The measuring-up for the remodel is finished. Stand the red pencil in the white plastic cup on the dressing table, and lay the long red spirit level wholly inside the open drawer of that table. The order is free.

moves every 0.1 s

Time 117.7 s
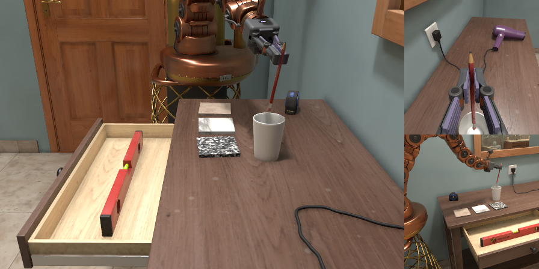C524 R537545452525529408403500474006e502481546

hold
hold
hold
R501504500
R500510501
R500519502
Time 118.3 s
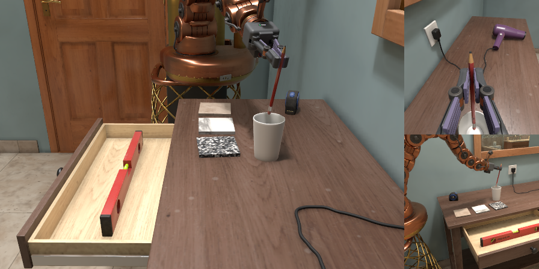C524 R537548452525529408403500474006e502483545

R499527502
R500533502
R500534503
R500531503
R499527503
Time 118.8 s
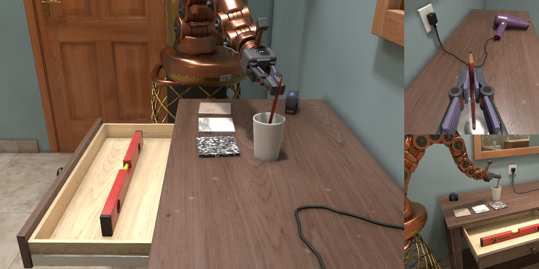C524 R537564454525529408403500474006e503495539

R499522502
R500517501
R500511501
R500506500
R500503500
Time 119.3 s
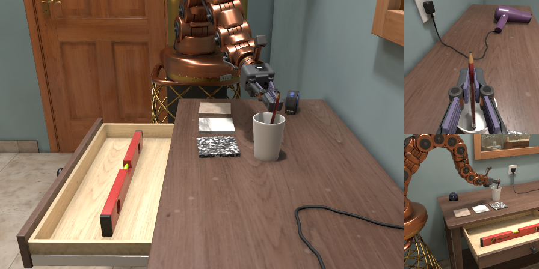C524 R537572454525529408403500474006e504501536

hold
hold
hold
R500499500500500500532
hold
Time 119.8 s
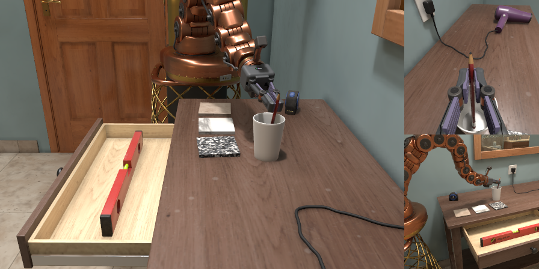C524 R537572454525529408403500474010e504501536

hold
hold
hold
hold
hold
hold
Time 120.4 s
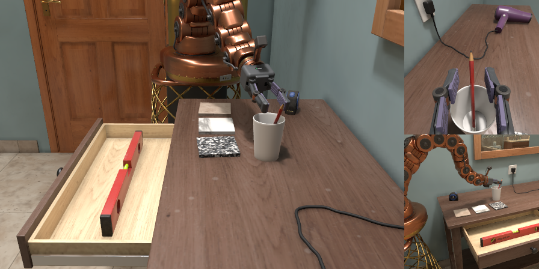C524 R537572454525529408403500474038e504501536

R499499503
R498498508
R496493516
R493488525
R491483530
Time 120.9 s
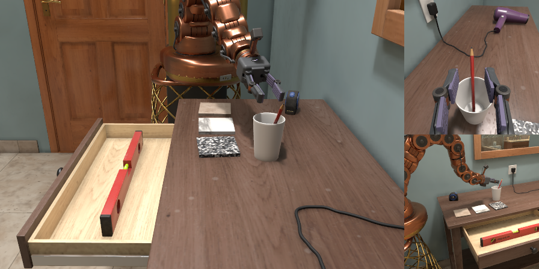C524 R534568463525529408403500474038e502497540

R491478530
R493476527
R494477520
R497482513
R498489508
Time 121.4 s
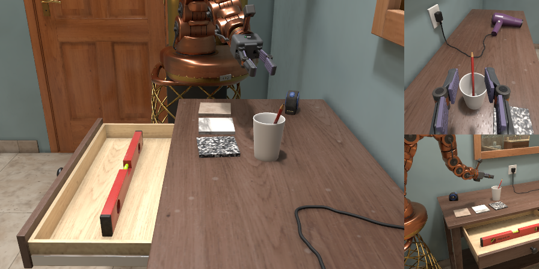C524 R531557475525529408403500474038e498485552

R499495504
R499498502
hold
hold
hold
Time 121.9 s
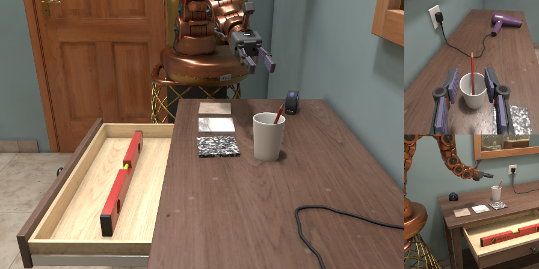C524 R531556475525529408403500474038e497484554

hold
hold
hold
hold
